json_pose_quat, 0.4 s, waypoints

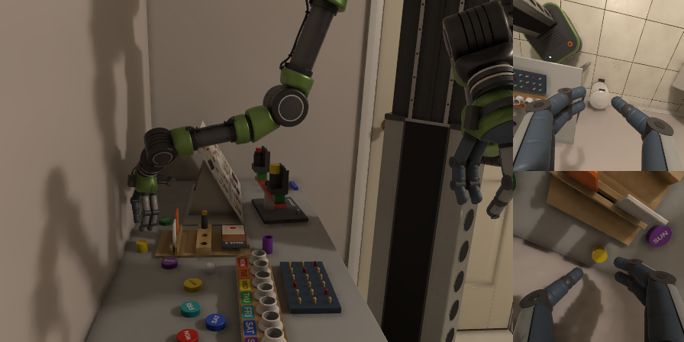R 490 -520 86, 13 -2 -99, 13 99 0, 44, tips 0 -31 145, 12 30 147, -12 30 146. L 439 317 366, 0 0 -100, 57 82 0, 36, tips 0 27 146, 12 -26 147, -12 -26 147. Base. Camera 1093 518 578, -68 -68 -28, -71 71 2
{"right": {"position": [0.490, -0.520, 0.086], "rotation": [0.067, 0.067, 0.995, -0.005], "gripper": 0.044, "thumb": [0.000, -0.031, 0.145], "index": [0.012, 0.030, 0.147], "middle": [-0.012, 0.030, 0.146]}, "left": {"position": [0.439, 0.317, 0.366], "rotation": [0.001, -0.298, -0.955, 0.002], "gripper": 0.036, "thumb": [0.000, 0.027, 0.146], "index": [0.012, -0.026, 0.147], "middle": [-0.012, -0.026, 0.147]}, "base": [0.000, 0.000, 0.000]}

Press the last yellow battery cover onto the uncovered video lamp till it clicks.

{"right": {"position": [0.493, -0.519, 0.072], "rotation": [0.068, 0.067, 0.995, -0.006], "index": [0.012, 0.031, 0.147], "middle": [-0.012, 0.031, 0.146]}, "left": {"position": [0.438, 0.317, 0.366], "thumb": [0.000, 0.027, 0.145]}}
